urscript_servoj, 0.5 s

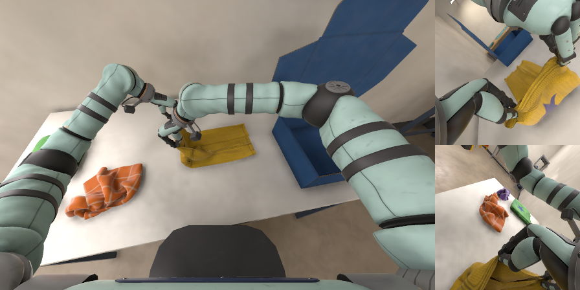R joints 93 22 -79 87 108 -55 6, 421 150 155, -1 -1 -100, 0 100 -1, 0, tips 12 31 103, 17 36 103, 3 38 106. L joints 54 45 -27 83 117 -95 -16, 551 172 155, 1 -7 -100, -21 97 -7, 0, tips 12 -29 105, 19 -40 105, 3 -41 105. Torso joints 249. Base. Head 0 48. Camera 134 2 564, 57 0 -82, 0 -100 0
servoj([1.6235, 0.3873, -1.3733, 1.5189, 1.8885, -0.9663, 0.0993]) # right
rq_move(255) # right
set_thumb([0.012, 0.031, 0.103]) # right
set_index([0.017, 0.036, 0.103]) # right
set_middle([0.003, 0.038, 0.106]) # right
servoj([0.9509, 0.7775, -0.4653, 1.4496, 2.0457, -1.6610, -0.2811]) # left
rq_move(255) # left
set_thumb([0.012, -0.029, 0.105]) # left
set_index([0.019, -0.040, 0.105]) # left
set_middle([0.003, -0.041, 0.105]) # left
set_torso([0.249])
set_base([0.000, 0.000, 0.0000])
set_head([-0.0007, 0.8363])

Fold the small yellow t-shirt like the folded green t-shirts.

servoj([1.5773, 0.1821, -1.4135, 1.3243, 1.7895, -0.9002, 0.0799]) # right
set_thumb([0.017, 0.061, 0.086]) # right
set_index([0.014, 0.016, 0.090]) # right
set_middle([0.005, 0.026, 0.098]) # right
servoj([0.8064, 0.8058, -0.3860, 1.4110, 2.0491, -1.6673, -0.4486]) # left
set_thumb([0.018, -0.067, 0.084]) # left
set_index([0.013, -0.016, 0.090]) # left
set_middle([0.005, -0.030, 0.098]) # left
set_torso([0.248])
set_base([0.000, 0.000, 0.0002])
